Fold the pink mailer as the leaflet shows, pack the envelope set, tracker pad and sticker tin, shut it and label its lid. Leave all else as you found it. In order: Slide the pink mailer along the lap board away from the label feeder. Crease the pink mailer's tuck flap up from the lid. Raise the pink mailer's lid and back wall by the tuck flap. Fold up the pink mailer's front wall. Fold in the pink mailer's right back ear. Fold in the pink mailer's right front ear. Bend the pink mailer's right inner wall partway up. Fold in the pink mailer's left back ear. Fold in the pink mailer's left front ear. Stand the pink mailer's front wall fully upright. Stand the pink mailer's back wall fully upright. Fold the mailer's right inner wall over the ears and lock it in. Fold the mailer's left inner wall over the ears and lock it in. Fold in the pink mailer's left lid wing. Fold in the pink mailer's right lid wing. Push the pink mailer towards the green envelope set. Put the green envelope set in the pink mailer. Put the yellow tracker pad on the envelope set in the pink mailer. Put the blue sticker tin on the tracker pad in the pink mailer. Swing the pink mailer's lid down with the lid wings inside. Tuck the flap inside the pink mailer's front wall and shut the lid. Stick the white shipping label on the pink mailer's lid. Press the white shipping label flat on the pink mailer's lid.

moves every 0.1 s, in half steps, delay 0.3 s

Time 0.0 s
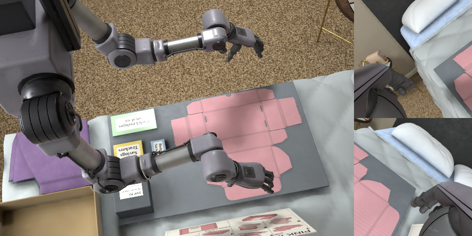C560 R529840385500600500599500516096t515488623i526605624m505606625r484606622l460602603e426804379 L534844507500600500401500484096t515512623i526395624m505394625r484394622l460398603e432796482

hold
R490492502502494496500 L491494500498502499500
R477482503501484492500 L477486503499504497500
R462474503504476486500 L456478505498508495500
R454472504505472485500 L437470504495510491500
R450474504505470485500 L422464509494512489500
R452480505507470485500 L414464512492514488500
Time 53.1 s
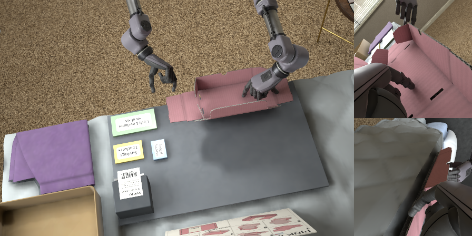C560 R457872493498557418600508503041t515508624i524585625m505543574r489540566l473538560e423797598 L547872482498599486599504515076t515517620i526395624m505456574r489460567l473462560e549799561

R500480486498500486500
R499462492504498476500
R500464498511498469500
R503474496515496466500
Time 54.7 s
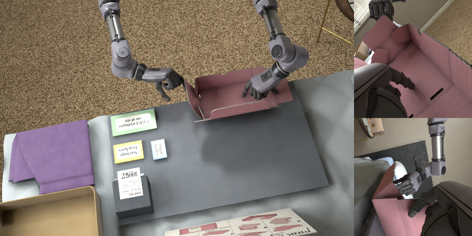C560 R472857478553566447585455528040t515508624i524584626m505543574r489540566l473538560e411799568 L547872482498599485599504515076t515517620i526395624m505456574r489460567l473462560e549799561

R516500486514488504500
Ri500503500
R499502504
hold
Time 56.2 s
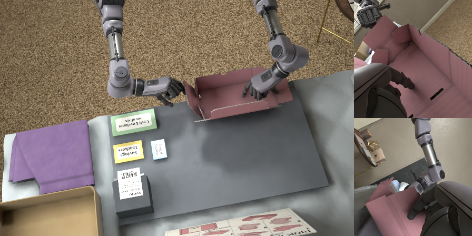C560 R471855472560575473579450536031t515514624i523576625m505543574r489540566l473538560e418799547 L547872482498599486599504515076t515517620i526395624m505456574r489460567l473462560e549799561

R504472501508506517500t500502500
R537488508506506515500t500506499i499491498m500500499r500500499l500500499
R567494510506506515500t500499500i500499500m500500499r500499500l500500499
R591498514506504513500t500503500i500499500m500501500r500500501l500500501
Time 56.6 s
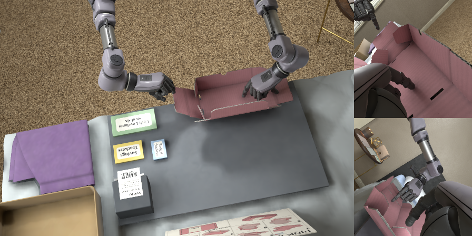C560 R464847471549584477586459530015t515524624i522566625m505543574r489540566l473538560e410797549 L547872482498599486599504515076t515517620i526395624m505456574r489460567l473462560e550799561

R607502514504504511500t500503500i500499500m500500501r500500501l500500501
R613510517503502509500t501513497i499488496m500500498r500501498l500500498
R610520520t500501500i500501500m500499500r500500499l500500499
R604536524t500502500i500500501
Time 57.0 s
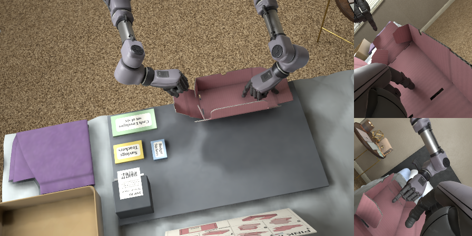C560 R479846473539590479591466525012t515526624i522564625m505544574r489540566l473538560e423802553 L547872482498599486599504515076t515517620i526395624m505456574r489460567l473462560e550799561

R594550522t500495502i501508503m500500501r500500501l500500501
R572556517l500500501
R549558511i500503500
R525562508
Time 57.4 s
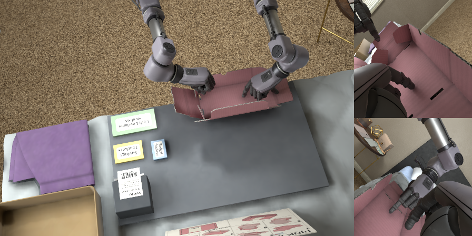C560 R502852477536591479592469524005t515531624i522561625m505543574r489540565l473538559e448805556 L547872482498599486599504515076t515517620i526395624m505456574r489460567l473462560e549799561

R509564505
R501552504
R499542506
R499536508
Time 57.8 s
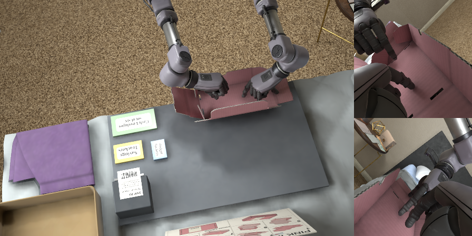C560 R511864478536591479592469524010t515528625i522564625m505543574r489540566l473538559e458804555 L547872482498599486599504515076t514517620i526395624m505456574r489460567l473462560e549799561

R496536512
R500534514
Rt502489503
Rt504485505
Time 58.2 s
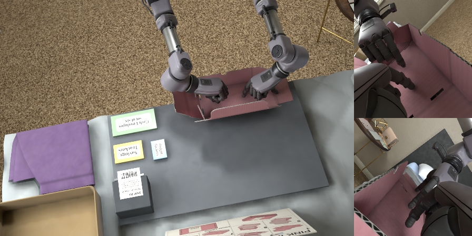C560 R511870478536591478592469524002t514536622i522564625m505543574r489540566l473538559e458803553 L547872482498599486599504515076t514517619i526396624m505456574r489460567l473462560e550799561

R504524515t504482505
Rt505479506
Rt506476506
R502524514504500501500t507475506
Rt507473506
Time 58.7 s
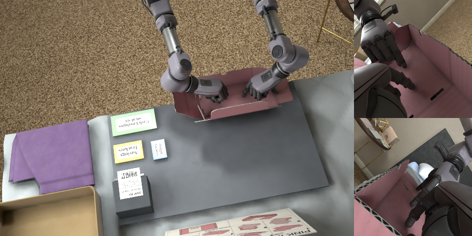C560 R511871478536591478592469524000t512540620i522564625m505543574r489540566l473538559e457803552 L547872482498599486599504515076t514517619i526396624m505456574r489460567l473462560e550799561

Rt507471506
Rt507470506
Rt507469505
Rt507469504
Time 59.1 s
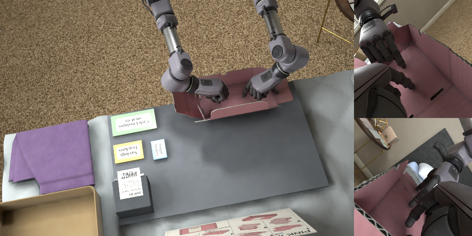C560 R511871478536590478592469524001t514538621i522564625m505543574r489540566l473538559e458803553 L547872482498599486599504515076t514517619i526396624m505456574r489460567l473462560e550799561

Rt507468504
R495532518t508467504
Rt508466504
Rt508465503
Rt507464503
hold
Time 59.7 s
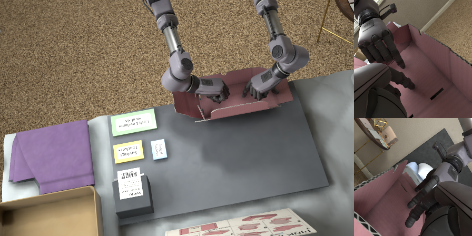C560 R512870477536590478592469524003t515536623i522564625m505543574r489540566l473538559e458803553 L547872482498599486599504515076t514517620i526395624m505456574r489460567l473462560e550799561

Rt508463502
hold
Rt508462502
hold
Rt508462502
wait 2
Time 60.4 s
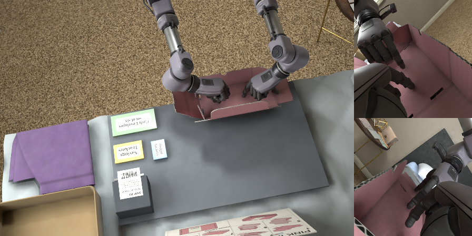C560 R512870477536590478592469524005t516533622i522564625m505543574r489540566l473538559e458803553 L548872482498599486599504515076t515517620i526395624m505456574r489460567l473462560e549799561

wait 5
Rt508463503
hold
hold
Rt507463502
Rt507462501
hold
Rt507461501
hold
hold
hold
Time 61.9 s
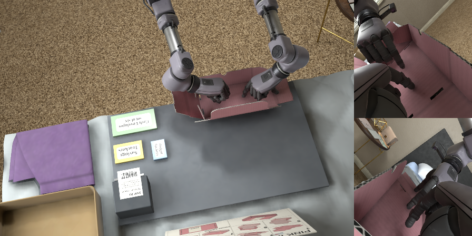C560 R512870477536590478592469524005t516533623i522564625m505543574r489540566l473538559e458803553 L548872482498599486599504515076t515517620i526395624m505456574r489460567l473462560e549799561

Lt500500501
Rt507461502
Lt500499501
hold
hold
hold
hold
Rt506461501
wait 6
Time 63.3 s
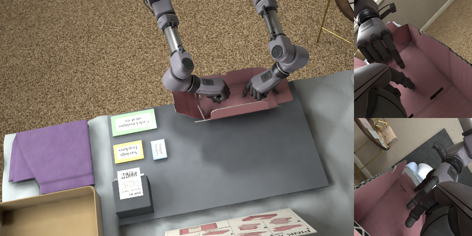C560 R513870477536590478592469524006t516532622i522564625m505543574r489540566l473538559e458803553 L548872482499599486599504515077t515517620i526395624m505456574r489460567l473462560e549799561

hold
Rt506462502
hold
Rt506463502
hold
hold
Lt499498500
Rt506463503
Rt506464503
hold
Lt499499501
hold
Rt506463502
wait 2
Rt506462502
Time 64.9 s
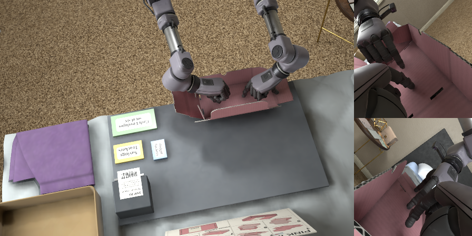C560 R513870477536590478592469524006t516533623i522564625m505543574r489540566l473538559e458803553 L548872482498599486599504515076t515517620i526395624m505456574r489460567l473462560e549799561

Lt500499500
hold
hold
Rt506461502 Lt499500500
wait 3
Rt506461501
hold
Rt506462501
hold
Lt500500501
Rt506463502
hold
Lt500499500
Rt506462502 Lt500498500
hold
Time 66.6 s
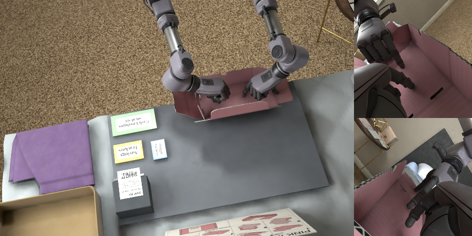C560 R513870477536590478592469524006t516533623i522564625m505543574r489540566l473538559e458803553 L548872482499599486599504515077t514518620i526395624m505456574r489460567l473462560e549799561

hold
hold
Lt500499500
L502516512t500491503i498514503
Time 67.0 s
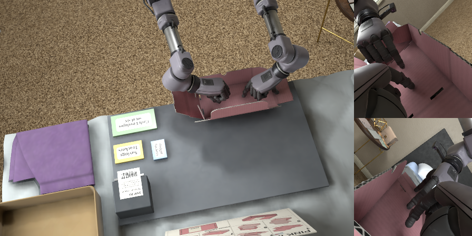C560 R513870477536590478592469524006t516533623i522564625m505543574r489540566l473538559e458803553 L548872482498599486599504515076t515517620i526395624m505456574r489460567l473462560e549799561

Rt505462502 L501498508501498496500t501487504i499513502
Rt505461502 L501480504500498498500t500484504i498515502
L506472501498498500500t500485503i499507501
L514474500i500503500
L543482508496500499500t500498500i499508500m500500499r500500499l500500499
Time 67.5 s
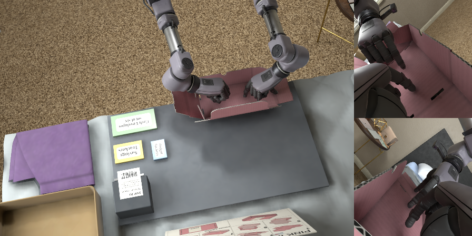C560 R513870478536590478592469524006t515533623i522564625m505543574r489540566l473538559e458803553 L548871482498599486599504516063t515509623i525404626m505456574r489460567l473462560e549799561

Rt507461501 L571488513494500497500t500505500i500499500m500501500l500501500
L593494514492500499500t500500499i500499500m500500501l500500501
Rt507462501 L596498506492500499500t501494500i500505500m500500499l500499500
L592502491492500501500t501482500i499519499m500500497r500499498l500500498
